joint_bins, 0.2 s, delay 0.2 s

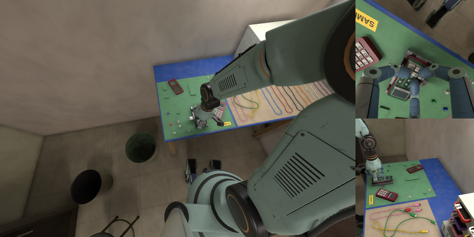R joints -18 10 135 -7 26 -80, 292 99 32, 0 0 -100, -23 97 0, 18, tips 0 -17 132, 15 9 132, -14 8 133. Torso joints 217. Base. Camera 34 212 619, 41 2 -91, 5 -100 0

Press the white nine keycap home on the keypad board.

123 122 127 127 135 148 72 128 130 127 129 128 128 128 128 128 128 128 128 128
